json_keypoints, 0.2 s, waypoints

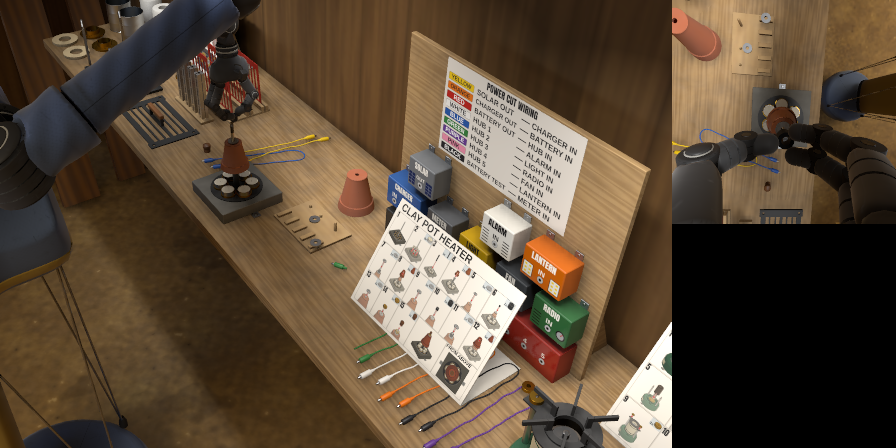R 738 142 283, -5 -14 -99, -100 2 5, 8, tips 0 -17 158, 15 14 160, -15 12 160. Base. Camera -129 -1568 1439, 45 63 -63, 82 -57 1
{"arm": {"points": [744.4, 159.7, 401.7, 752.3, 142.0, 282.5, 724.2, 142.5, 283.9], "thumb": [0.0, -17.4, 158.1], "index": [15.2, 14.1, 160.3], "middle": [-15.2, 12.3, 159.9]}, "base": [0.0, 0.0, 0.000]}

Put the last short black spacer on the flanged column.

{"arm": {"points": [743.4, 167.7, 399.8, 746.9, 150.1, 280.7, 727.0, 150.5, 281.8], "thumb": [0.0, -14.0, 156.7], "index": [15.2, 10.1, 158.2], "middle": [-15.2, 9.7, 158.7]}}
